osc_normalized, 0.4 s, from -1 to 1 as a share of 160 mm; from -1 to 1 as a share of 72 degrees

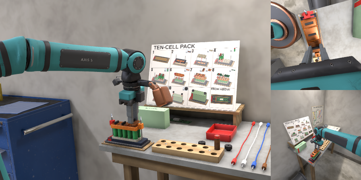R 498 153 107, 1 12 -99, 80 60 8, 25. Base. Camera 140 -806 412, 36 91 -19, 92 -38 -7

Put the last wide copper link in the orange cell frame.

[0.001, -0.003, -0.045, 0.000, 0.000, 0.000, 0.67, 0.000, 0.000, 0.000]
